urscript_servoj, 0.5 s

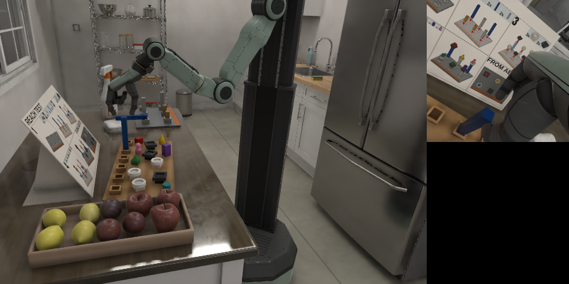R joints 37 27 101 -12 -93 17, 572 -398 1098, 0 0 -100, 53 -85 0, 29, tips 20 23 148, 20 90 150, 8 52 90, -14 48 80. Torso joints 781. Base. Camera 1481 362 1462, -85 -36 -39, -40 91 4
servoj([0.6392, 0.4669, 1.7631, -0.2182, -1.6163, 0.2899])
rq_move(191)
set_thumb([0.020, 0.023, 0.148])
set_index([0.020, 0.090, 0.150])
set_middle([0.008, 0.052, 0.090])
set_ring([-0.014, 0.048, 0.080])
set_torso([0.781])
set_base([0.000, 0.000, 0.0000])

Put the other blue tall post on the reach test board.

servoj([0.6390, 0.4288, 1.7253, -0.2144, -1.5417, 0.3064])
rq_move(217)
set_thumb([0.020, 0.030, 0.148])
set_index([0.020, 0.080, 0.150])
set_ring([-0.013, 0.049, 0.079])
